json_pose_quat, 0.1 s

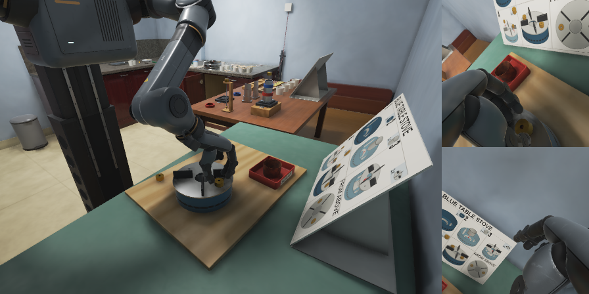R 598 69 558, 0 0 -100, 100 0 0, 96, tips 17 -13 122, 29 106 123, 6 107 125, -18 107 121. L 564 -17 101, 0 1 -100, -37 -93 -1, 27, tips 17 -25 123, 25 -69 124, 6 -69 124, -13 -40 67. Camera 823 -386 424, -50 73 -47, 83 56 -1
{"right": {"position": [0.598, 0.069, 0.558], "rotation": [0.000, -0.707, -0.707, 0.000], "gripper": 0.096, "thumb": [0.017, -0.013, 0.122], "index": [0.029, 0.106, 0.123], "middle": [0.006, 0.107, 0.125], "ring": [-0.018, 0.107, 0.121]}, "left": {"position": [0.564, -0.017, 0.101], "rotation": [0.006, -0.983, 0.186, 0.003], "gripper": 0.027, "thumb": [0.017, -0.025, 0.123], "index": [0.025, -0.069, 0.124], "middle": [0.006, -0.069, 0.124], "ring": [-0.013, -0.040, 0.067]}}

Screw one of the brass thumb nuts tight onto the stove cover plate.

{"left": {"position": [0.564, -0.017, 0.095], "rotation": [0.006, -0.982, 0.187, 0.003], "gripper": 0.028, "ring": [-0.013, -0.041, 0.066]}}
